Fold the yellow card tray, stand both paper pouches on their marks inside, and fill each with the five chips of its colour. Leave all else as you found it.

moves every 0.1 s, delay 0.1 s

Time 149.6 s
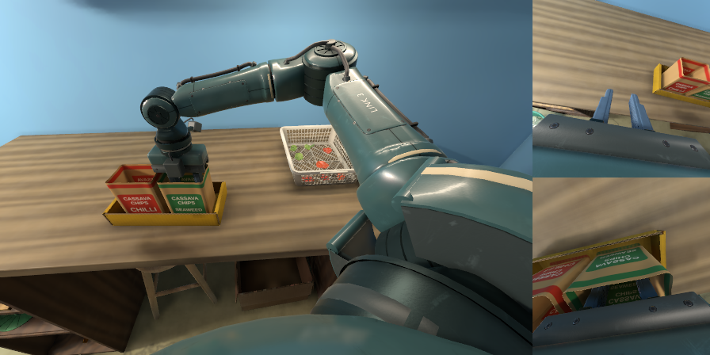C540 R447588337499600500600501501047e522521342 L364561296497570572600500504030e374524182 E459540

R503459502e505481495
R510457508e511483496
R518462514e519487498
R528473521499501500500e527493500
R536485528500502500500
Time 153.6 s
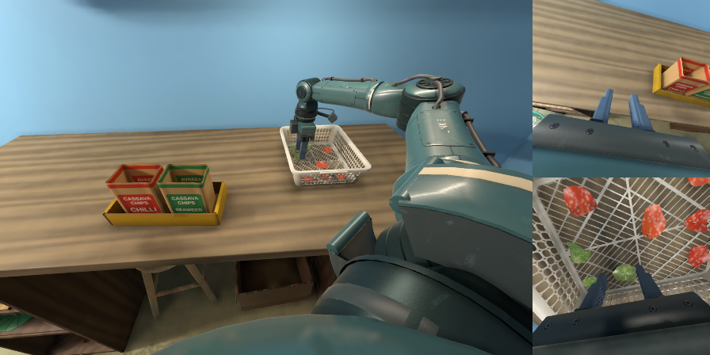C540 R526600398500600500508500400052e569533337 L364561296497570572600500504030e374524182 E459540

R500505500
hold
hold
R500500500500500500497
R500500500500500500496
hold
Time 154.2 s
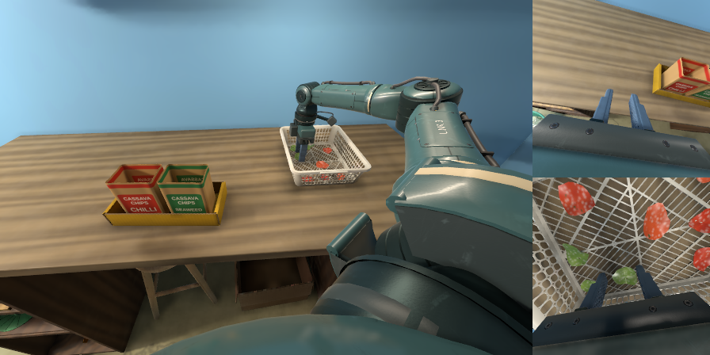C540 R526602398500600500508500400049e569534337 L364561296497570572600500504030e374524182 E459540

R500500500500500500497
hold
R500500500500500500497
hold
R500501500500500500497
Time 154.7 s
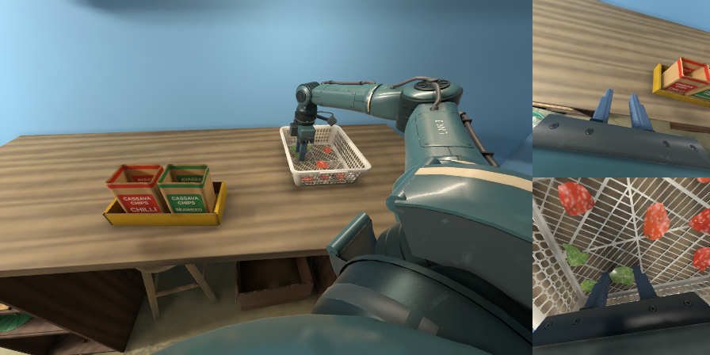C540 R526602398500600500508500400042e569534337 L364561296497570572600500504030e374524182 E459540

hold
hold
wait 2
R500500500500500500497
R500500500500500500496
R500501500500500500509
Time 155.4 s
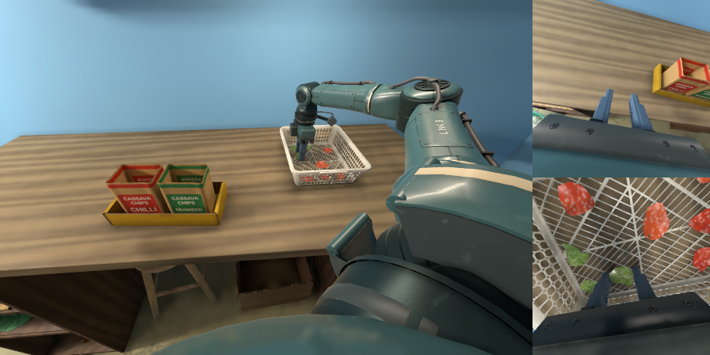C540 R527602398500600500508500400039e569534337 L364561296497570572600500504030e374524182 E459540

R500501500500500500509
hold
hold
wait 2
R499479500500496500500e501490498
R498457498501490500500
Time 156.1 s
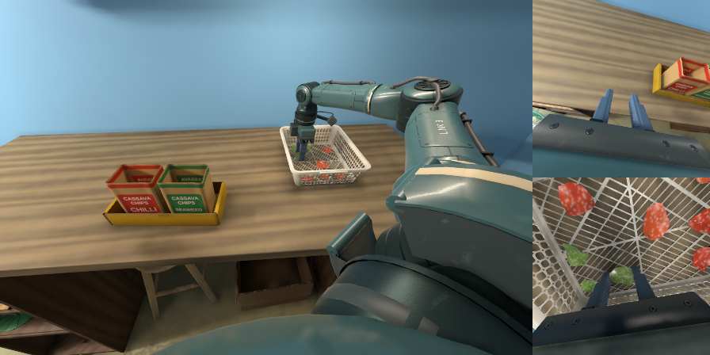C540 R527602398500600500508500400038e569534337 L364561296497570572600500504030e374524182 E459540

R491449493501485500497
R483454486500481500500
R480468485500483499500
R488486491500491499497
hold
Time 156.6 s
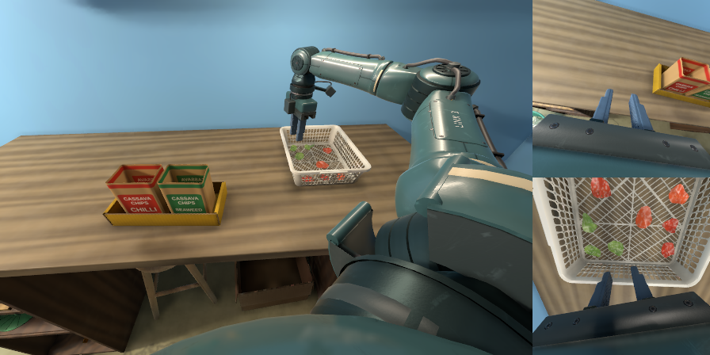C540 R520579393500600501535501406031e570528336 L364561296497570572600500504030e374524182 E459540

R500501500499500501497
hold
R500500500500500500497
hold
R500500500500500500497
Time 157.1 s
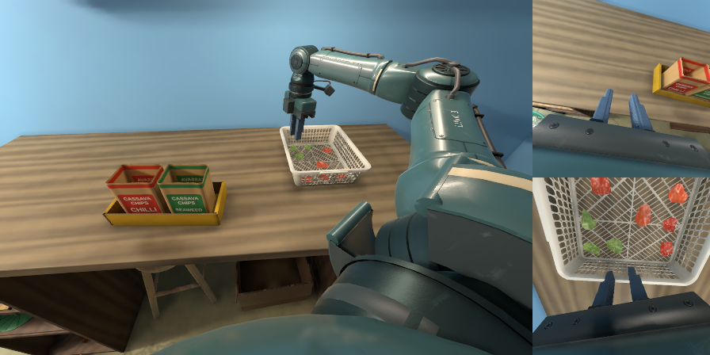C540 R519579393500600500536500407025e569528336 L364561296497570572600500504030e374524182 E459540

hold
R500500500500500500497
hold
R500500500500500500497
hold
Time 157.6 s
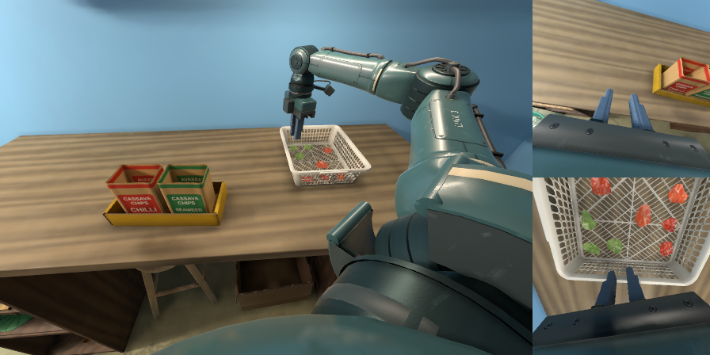C540 R519579393500600500536500407019e569528336 L364561296497570572600500504030e374524182 E459540

R500500500500500500497
hold
R500500500500500500497
hold
R500500500500500500497
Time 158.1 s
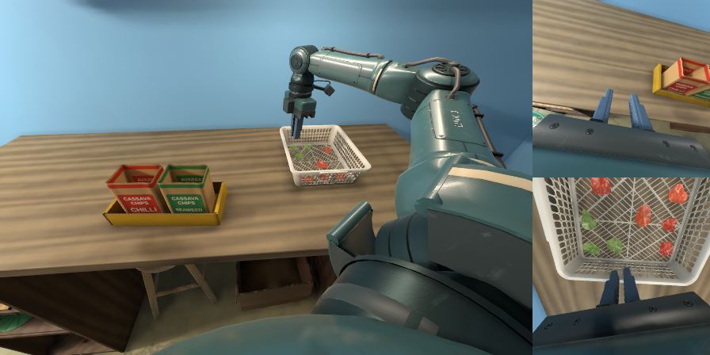C540 R519579393500600500536500407010e569528336 L364561296497570572600500504030e374524182 E459540

hold
R500500500500500500497
R502501501500494500540
R506504503500478500540
R510506505501464500540
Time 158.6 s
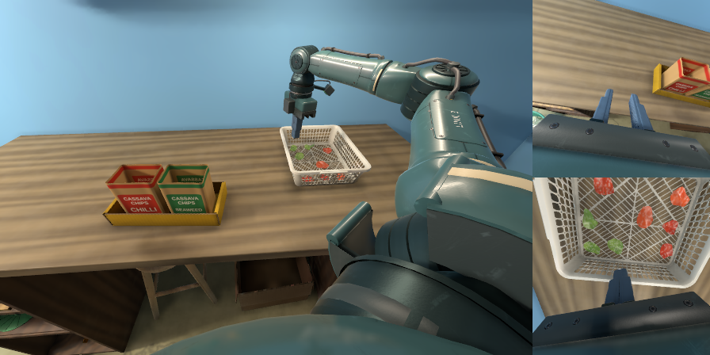C540 R520580393500600500543500410004e569528336 L364561296497570572600500504030e374524182 E459540

R511506506501459500540
R511506505501459500537
R511507505500460500500e502501499
R509505505500466500500e501499499
R505502503501480500500
